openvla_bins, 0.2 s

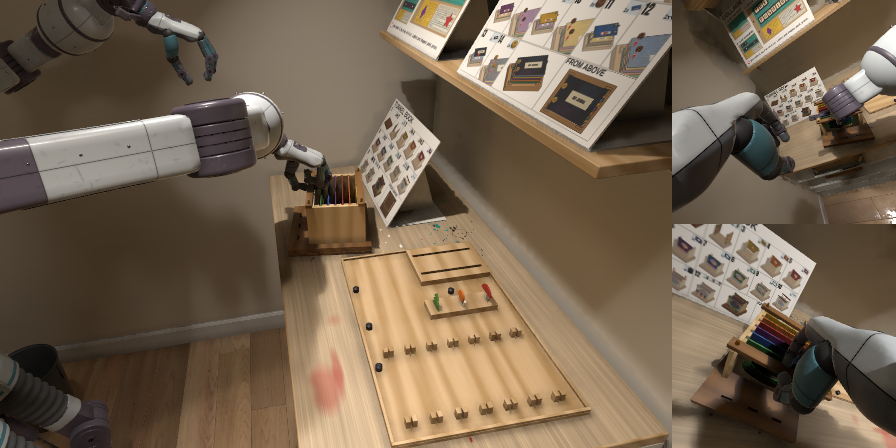R -71 -95 1256, 8 82 57, 100 -6 -5, 4, tips 26 40 133, 28 73 135, 9 56 78. L -371 -398 1172, 15 81 57, -93 31 -19, 30, tips 21 -33 153, 30 -83 155, 6 -83 155. Base. Camera 746, -5 -84 -54

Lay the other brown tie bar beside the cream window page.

128 130 129 128 128 128 0 128 128 128 128 128 128 128 128 128 128 128 128 128 128 128 64 128 128 128 128 128 128 128 128 128 128 128 128
